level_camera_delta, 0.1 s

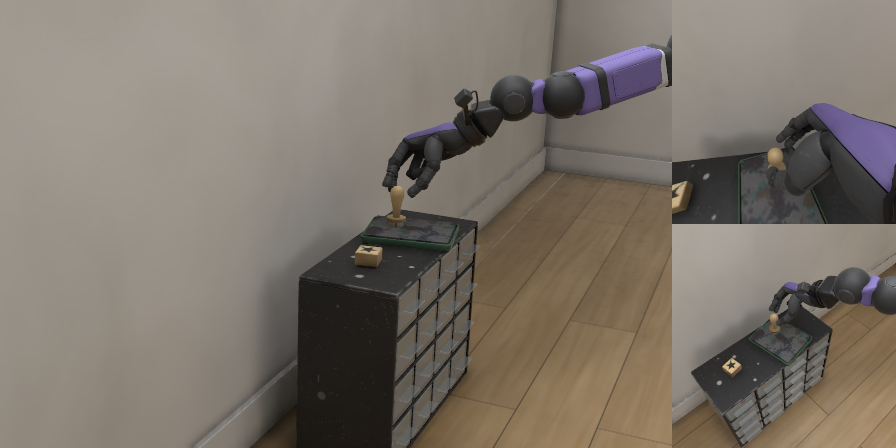R 122 447 1610, -46 79 -40, -65 0 76, 37, tips 15 19 122, 24 71 123, 6 71 123, -8 29 68, -17 31 59. Camera 831, 1 31 95, 100 -3 0

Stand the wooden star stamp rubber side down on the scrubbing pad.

R506470497500495500540t500481500i500522499m500523500r500501505l499500506
